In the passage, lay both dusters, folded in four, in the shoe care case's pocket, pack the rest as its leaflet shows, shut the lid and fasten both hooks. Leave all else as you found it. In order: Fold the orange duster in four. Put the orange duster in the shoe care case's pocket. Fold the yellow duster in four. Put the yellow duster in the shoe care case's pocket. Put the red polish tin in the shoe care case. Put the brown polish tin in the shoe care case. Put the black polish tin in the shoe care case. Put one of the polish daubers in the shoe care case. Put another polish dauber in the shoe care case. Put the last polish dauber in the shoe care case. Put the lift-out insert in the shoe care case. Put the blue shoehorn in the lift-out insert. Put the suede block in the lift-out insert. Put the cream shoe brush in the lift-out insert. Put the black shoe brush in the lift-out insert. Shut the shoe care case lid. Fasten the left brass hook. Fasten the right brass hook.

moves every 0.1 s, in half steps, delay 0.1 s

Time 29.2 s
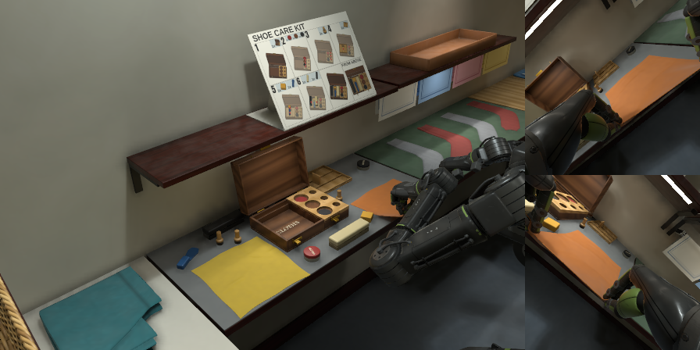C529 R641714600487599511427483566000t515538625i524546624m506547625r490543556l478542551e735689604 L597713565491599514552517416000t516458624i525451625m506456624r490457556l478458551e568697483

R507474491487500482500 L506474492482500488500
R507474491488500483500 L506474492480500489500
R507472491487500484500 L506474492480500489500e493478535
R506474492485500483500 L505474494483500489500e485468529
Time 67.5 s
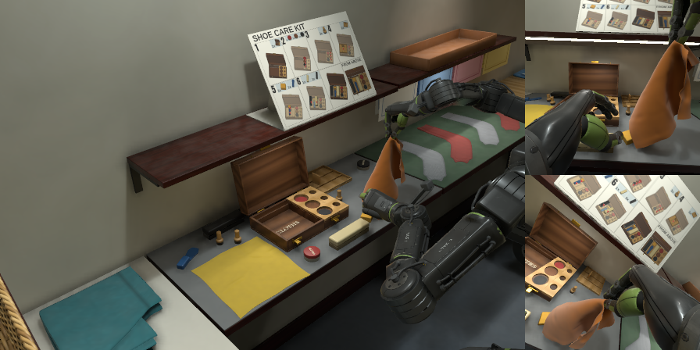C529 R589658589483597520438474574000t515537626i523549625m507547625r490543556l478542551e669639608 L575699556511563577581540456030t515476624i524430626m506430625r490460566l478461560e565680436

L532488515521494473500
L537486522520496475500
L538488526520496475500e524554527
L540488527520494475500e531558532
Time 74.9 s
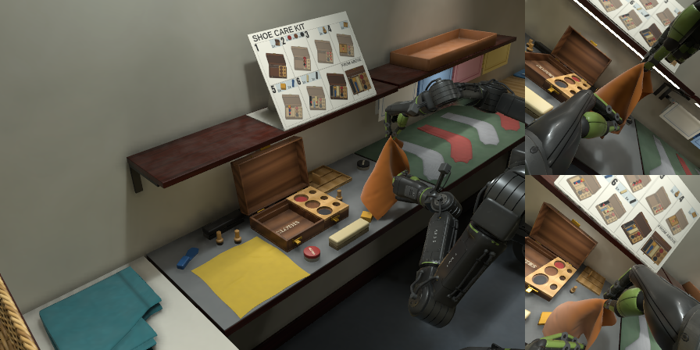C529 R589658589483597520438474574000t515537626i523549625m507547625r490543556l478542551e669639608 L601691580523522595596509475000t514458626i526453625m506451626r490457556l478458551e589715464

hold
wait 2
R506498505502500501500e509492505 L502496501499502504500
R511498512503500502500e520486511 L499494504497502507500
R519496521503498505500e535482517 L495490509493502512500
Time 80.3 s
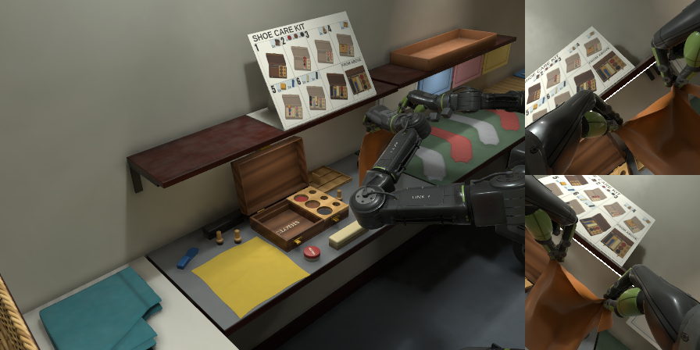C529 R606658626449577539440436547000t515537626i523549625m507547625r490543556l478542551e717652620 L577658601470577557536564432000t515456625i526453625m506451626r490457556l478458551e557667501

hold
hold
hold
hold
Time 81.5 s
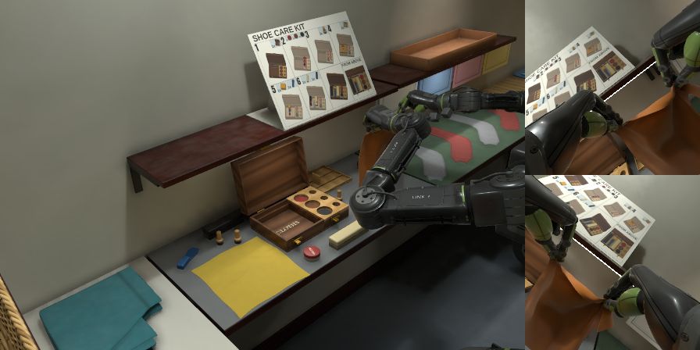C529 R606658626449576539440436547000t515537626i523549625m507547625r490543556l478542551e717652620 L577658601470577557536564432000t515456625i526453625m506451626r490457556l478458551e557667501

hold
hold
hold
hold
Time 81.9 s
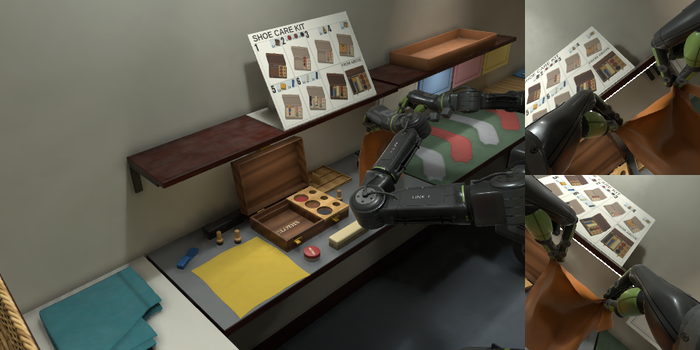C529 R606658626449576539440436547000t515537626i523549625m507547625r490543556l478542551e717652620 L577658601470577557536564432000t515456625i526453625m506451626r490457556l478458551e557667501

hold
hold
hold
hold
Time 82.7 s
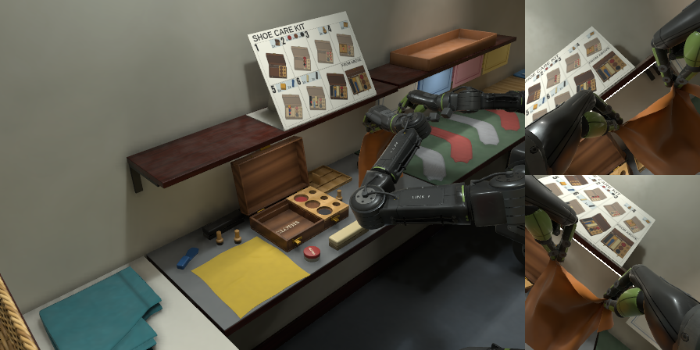C529 R606658626449576539440436547000t515537626i523549625m507547625r490543556l478542551e717652620 L577658601470577557536564432000t515456625i526453625m506451626r490457556l478458551e557667501

hold
hold
hold
hold
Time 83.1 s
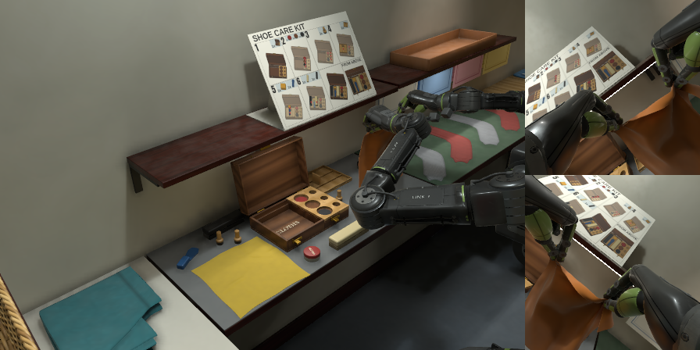C529 R606658626449576539440436547000t515537626i523549625m507547625r490543556l478542551e717652620 L577658601470577557536564432000t515456625i526453625m506451626r490457556l478458551e557667501

hold
hold
hold
hold
hold
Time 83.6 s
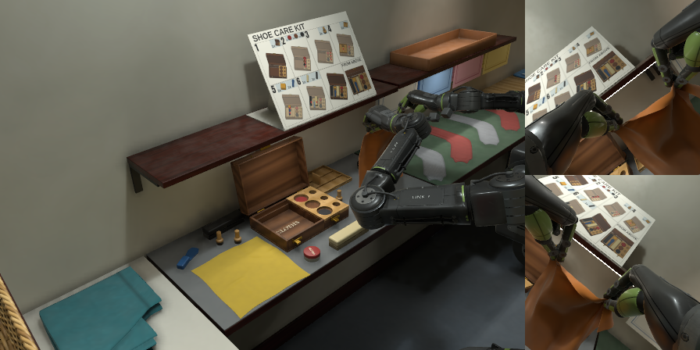C529 R606658626449576539440436547000t515537626i523549625m507547625r490543556l478542551e717652620 L577658601470577557536564432000t515456625i526453625m506451626r490457556l478458551e557667501

hold
hold
hold
hold
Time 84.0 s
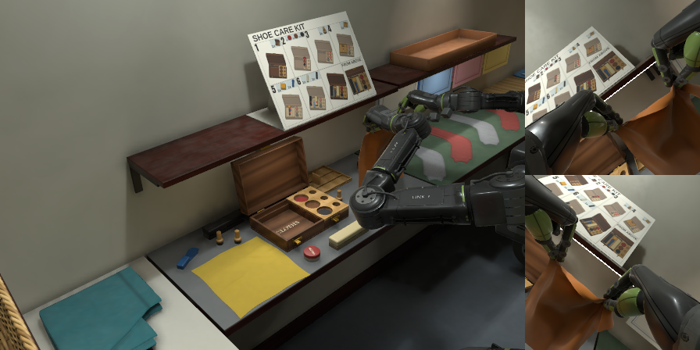C529 R606658626449576539440436547000t515537626i523549625m507547625r490543556l478542551e717652620 L577658601470577557536564432000t515456625i526453625m506451626r490457556l478458551e557667501

hold
R502502497496502502500 L502498497
R504506495492502507500 L505496497
R505512494487502510500 L511492496
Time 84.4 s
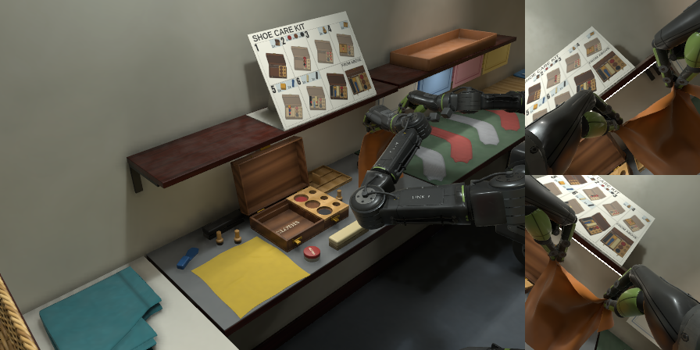C529 R606659626449577538441436549000t515537626i523549625m507547625r490543556l478542551e717652620 L577658601470577557536564432000t515456625i526453625m506451626r490457556l478458551e557667501

R509516492482502516500 L514490496
R512520492478504518500e521520496 L515488494
R510522490477504520500e519522495 L515488494
R509522492477504520500 L517488495
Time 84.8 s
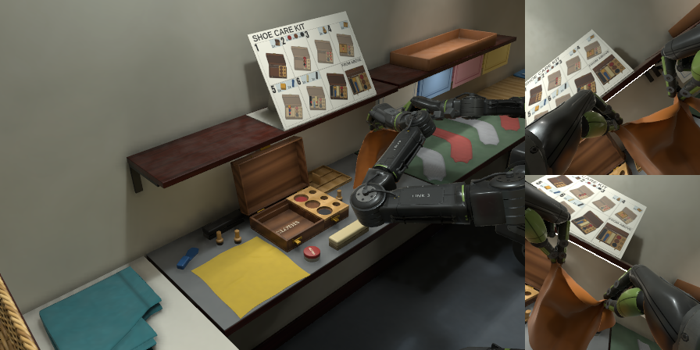C529 R608663624440575529450437559000t516537626i523549625m507547625r490543556l478542551e721657619 L580656601470577557536564432000t515456625i526453625m506451626r490457556l478458551e558666503

R509524492477504520500 L517490495
R510524490477504520500 L517490495
R510524490476504517500 L515488494e501488508
R510522490476502517500 L515488494
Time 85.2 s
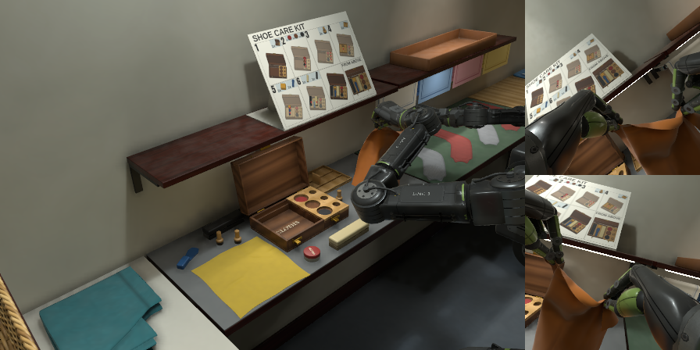C529 R610669623430569518461442572000t516537626i523549625m507547625r490543556l478542551e725663618 L583655600470577557536564432000t515456625i526453625m506451626r490457556l478458551e559665505

R509522489477504520500 L515490494
R506522487477504520500 L515490494
R501522483477504520500 L515488494
R496518476477504520500 L513488493
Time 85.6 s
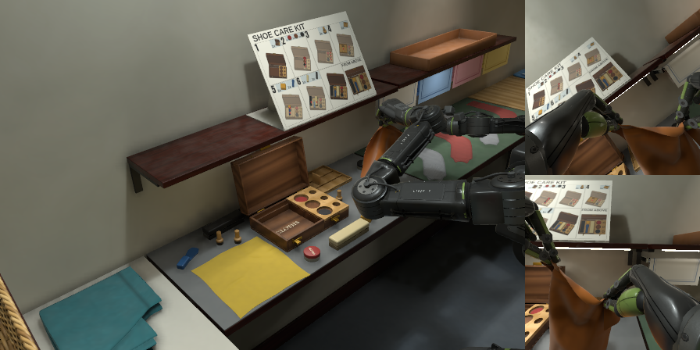C529 R611674620421560508471451582000t516537626i523549625m507547625r490543556l478542551e729670615 L587653599470577557536564432000t515456625i526453625m506451626r490457556l478458551e559663507

R493516474477504520500e493532489 L512490492
R491516473477504520500 L512490492
R490518471478504518500 L512490492
R491516470478504518500 L513490493
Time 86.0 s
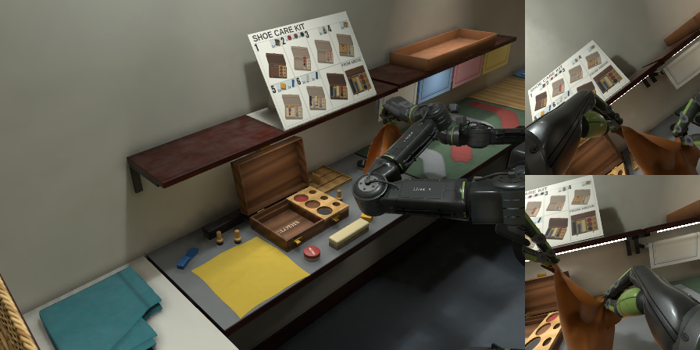C529 R609678614412548501480463591000t516537626i523549625m507547625r490543556l478542551e728678612 L589651598470577557536564432000t515456625i526453625m506451626r490457556l478458551e560662509

R492514471477504520500 L513490493
R490516471475504518500 L512490492
R490516471477504520500 L512490492
R491516473478504518500e490536477 L511490493
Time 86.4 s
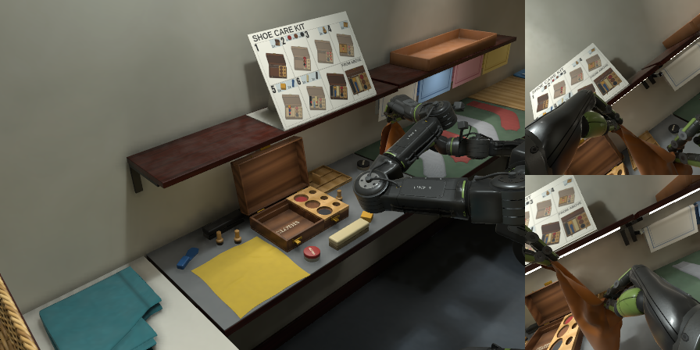C529 R607681608406535496488477597000t516537626i523549625m507547625r490543556l478542551e725688608 L592649597470577557536564432000t515456625i526453625m506451626r490457556l478458551e561661510

R492514475479502517500 L511490493
R492510481484502513500 L509492495
R496506486491502508500 L507496495
hold
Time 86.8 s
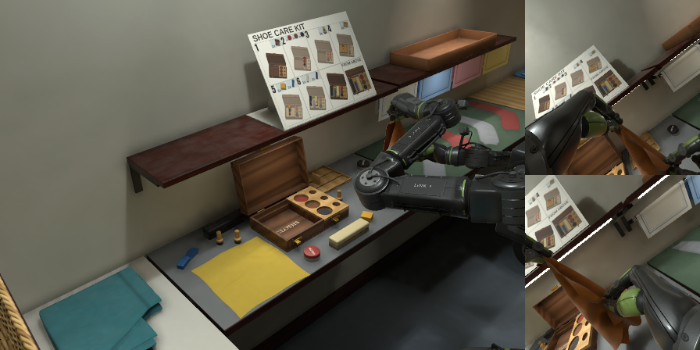C529 R605684604403523494492489599000t516537626i523549625m507547625r490543556l478542551e723695602 L594648596470577557536564432000t515456625i526453625m506451626r490457556l478458551e561660512

hold
hold
Rt501521492i498492497m498493496
Rt500511495i500500499m499502498r500499502l501499502
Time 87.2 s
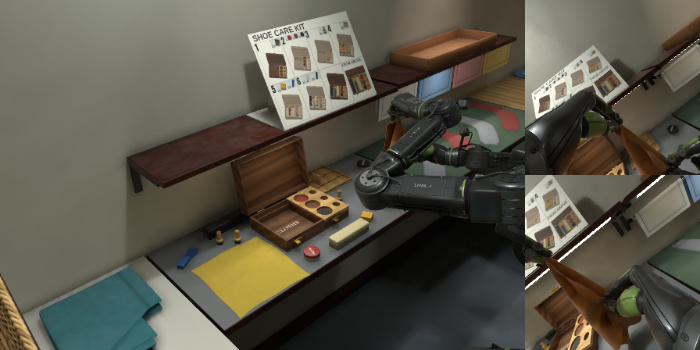C529 R605684604403522495492490599000t516537626i523549625m507547625r490543556l478542551e723696602 L594648596470577557536564432000t515456625i526453625m506451626r490457556l478458551e562660512

Rt500496498i501513501m500515500r500498507l501499503
Rt499487499i500515500m500519500r500498508l501498507
Rt499484500i500519500m499520501
Rt500490500i500512499m499511500r500499503l500499504
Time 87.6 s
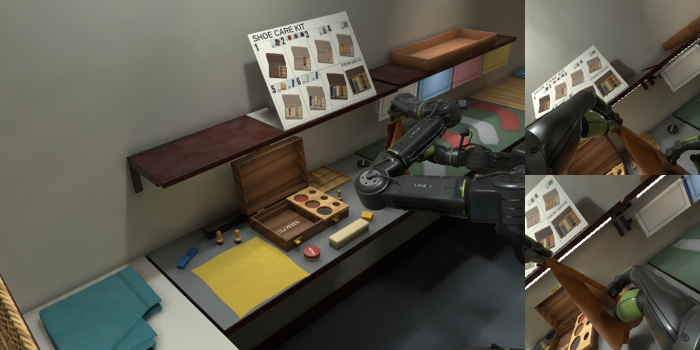C529 R605684604403522494492490599016t515530624i524561626m507563625r490541563l479540556e723696602 L594648596470577557536564432000t515456625i526453625m506451626r490457556l478458551e562660512

Rt500497500m500504500r500500502
Rr500500501l500500501
Rr500500501
R500500497
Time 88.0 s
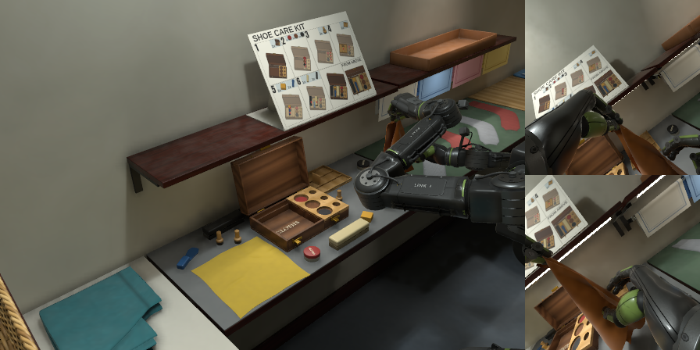C529 R605684604403522494492490599030t515524624i524570625m507570625r490541566l479539559e723696602 L594648596470577557536564432000t515456625i526453625m506451626r490457556l478458551e562660512

hold
hold
R504500498
R511502499
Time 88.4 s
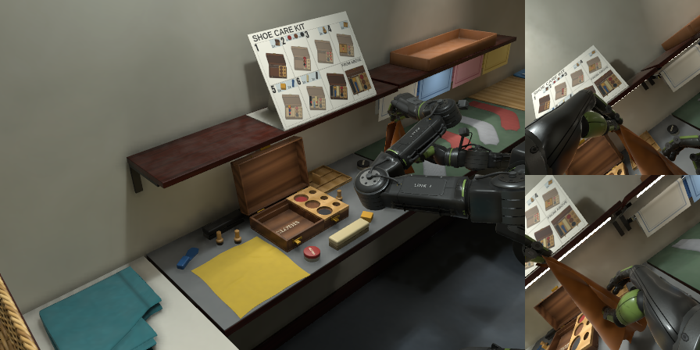C529 R605685604403522494492490599030t515524624i524570625m507570625r490540566l479539559e723696602 L594648596470577557536564432000t515456625i526453625m506451626r490457556l478458551e562660512

R516502500
R520504501
R523506500
R524506502
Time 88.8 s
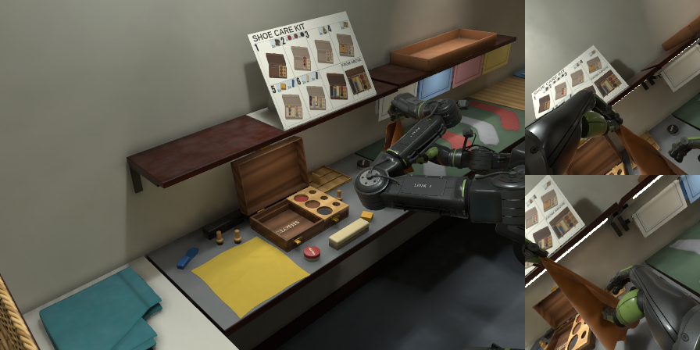C529 R608686604403522494492490599030t515524624i524570625m507570625r490540566l479539559e726696601 L594648596470577557536564432000t515456625i526453625m506451626r490457556l478458551e562660512

R523506500
R523506500
R524506502
R523508500e528488500
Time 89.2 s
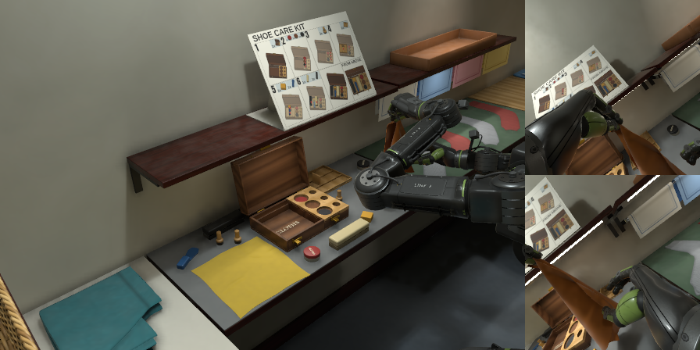C529 R613688605403522495492490599030t515524624i524570625m507570625r490540566l479539559e733695600 L594648596470577557536564432000t515456625i526453625m506451626r490457556l478458551e562660512

R521506499e524488502
R518504499
R511502499 L500496497
R504500498499500502500
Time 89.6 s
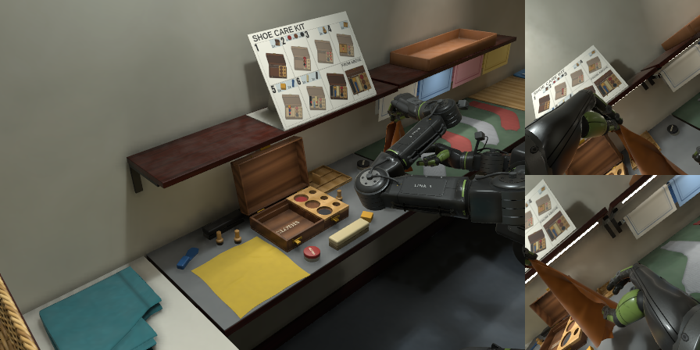C529 R618689605403522494492490599030t515524624i524570625m507570625r490540566l479539559e738693600 L594648596470577557536564432000t515456625i526453625m506451626r490457556l478458551e562660512

hold
hold
hold
hold
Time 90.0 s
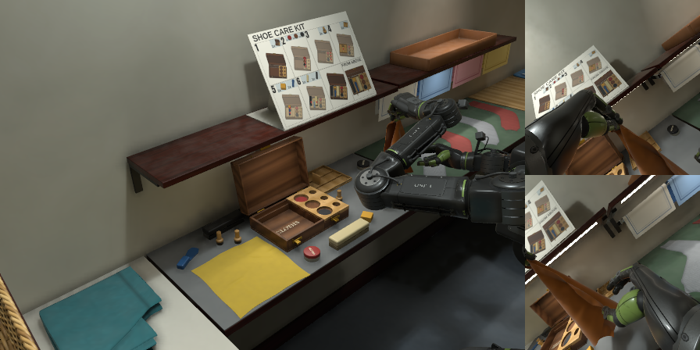C529 R618689605403522494492490599030t515524624i524570625m507570625r490540566l479539559e739693599 L594648596470577557536564432000t515456625i526453625m506451626r490457556l478458551e562660512

hold
hold
hold
hold
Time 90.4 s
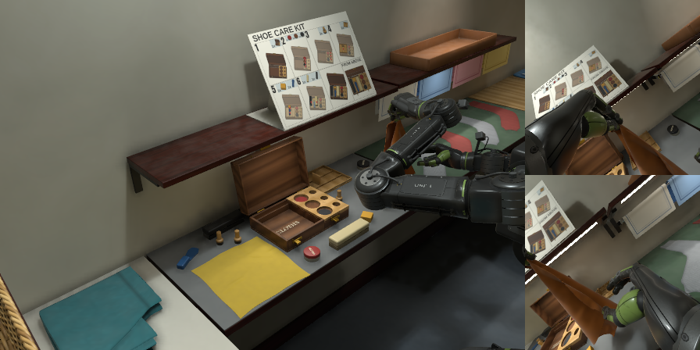C529 R618689605403522494492490599030t515524624i524570625m507570625r490540566l479539559e739693599 L594648596470577557536564432000t515456625i526453625m506451626r490457556l478458551e562660512

hold
hold
hold
hold
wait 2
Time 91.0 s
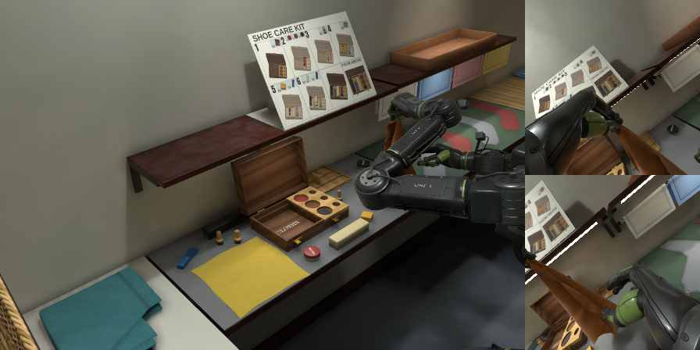C529 R618689605403522494492490599030t515524624i524570625m507570625r490540566l479539559e739693599 L594648596470577557536564432000t515456625i526453625m506451626r490457556l478458551e562660512

hold
hold
hold
hold
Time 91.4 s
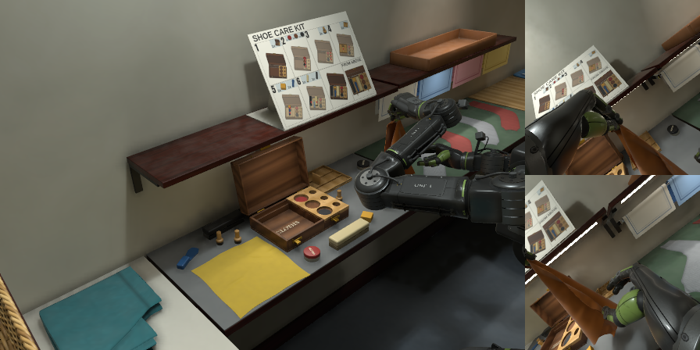C529 R618689605403522494492490599030t515524624i524570625m507570625r490540566l479539559e739693599 L594648596470577557536564432000t515456625i526453625m506451626r490457556l478458551e562660512

hold
hold
hold
hold
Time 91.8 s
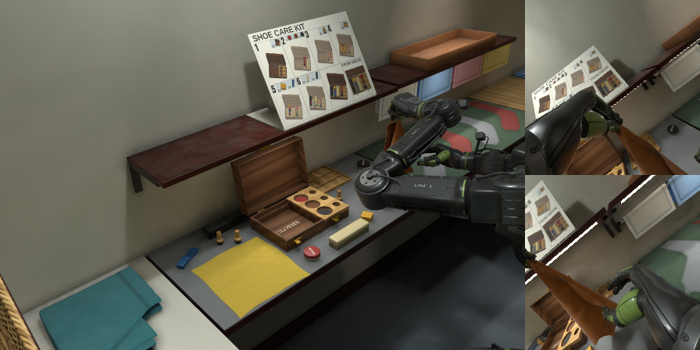C529 R618689605403522494492490599030t515524624i524570625m507570625r490540566l479539559e739693599 L594648596470577557536564432000t515456625i526453625m506451626r490457556l478458551e562660512

hold
hold
hold
hold
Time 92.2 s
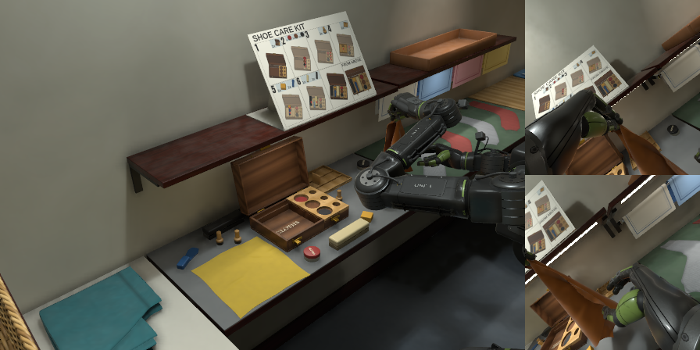C529 R618689605403522494492490599030t515524624i524570625m507570625r490540566l479539559e739693599 L594648596470577557536564432000t515456625i526453625m506451626r490457556l478458551e562660512

hold
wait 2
R500502497
R501508496
R502516491
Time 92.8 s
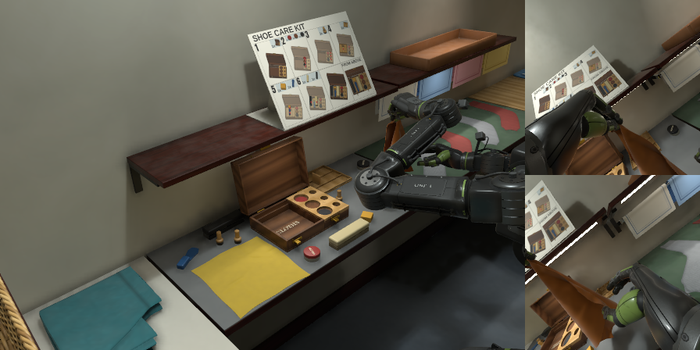C529 R618690605403522494492490599030t515524624i524570625m507570625r490540566l479539559e739693599 L594648596470577557536564432000t515456625i526453625m506451626r490457556l478458551e562660512

R502522488
R503528487
R503532487
R503532487
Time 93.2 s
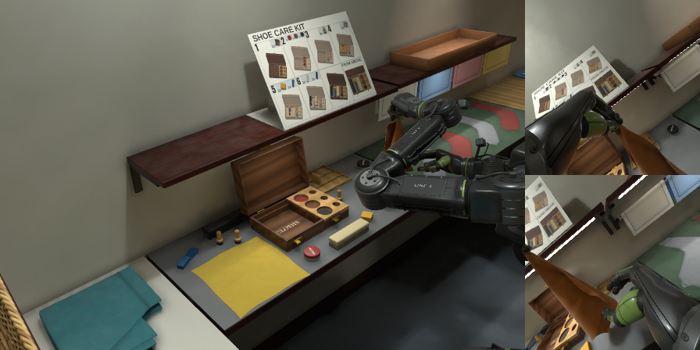C529 R618695603403522494492490599030t515524624i524570625m507570625r490540566l479539559e740696596 L594648596470577557536564432000t515456625i526453625m506451626r490457556l478458551e562660512

R503530487e507526469
R503528487e507532462
R503526487e507530462
R502518491e504520473
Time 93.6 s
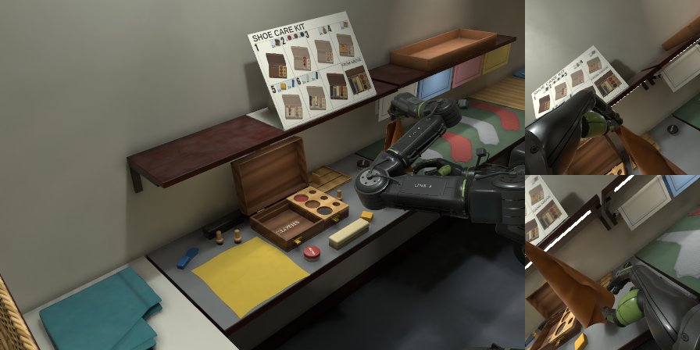C529 R619702601403522494492490599030t515524624i524570625m507570625r490540566l479539559e741701590 L594648596470577557536564432000t515456625i526453625m506451626r490457556l478458551e562660512

R499510494
R501504496
hold
R501498498
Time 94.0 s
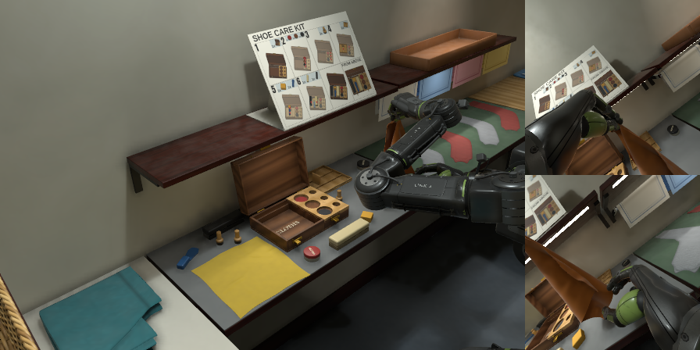C529 R619706599403522494492490599030t515524624i524570625m507570625r490540566l479539559e742704586 L594648596470577557536564432000t515456625i526453625m506451626r490457556l478458551e562660512

hold
hold
hold
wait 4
R499492494501504498500
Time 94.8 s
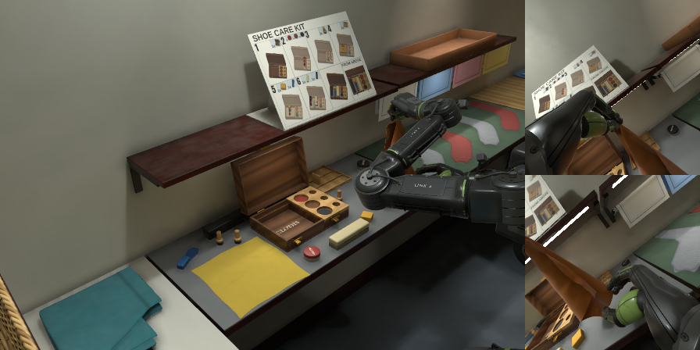C529 R619706600403522494492490599030t515524624i524570625m507570625r490540566l479539559e742704586 L594648596470577557536564432000t515456625i526453625m506451626r490457556l478458551e562660512

R499486492502508497500
R499480489502514497500
R498476486502518497500
R497474485504520495500
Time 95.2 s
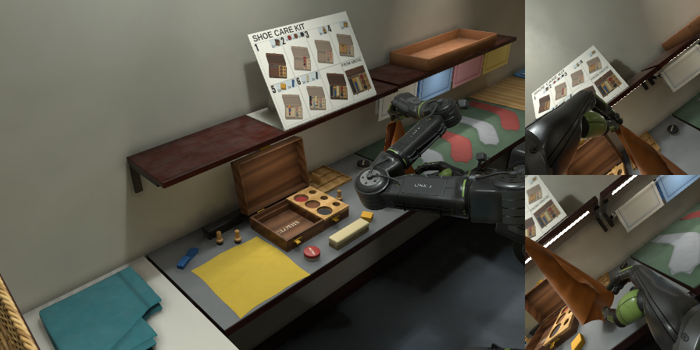C529 R619703598403524502500489599030t515524624i524570625m507570625r490540566l479539559e740706585 L594648596470577557536564432000t515456625i526453625m506451626r490457556l478458551e562660512

R496472486504520495500
R494474488504520495500e451526484
R493478489504518495500
R491486493
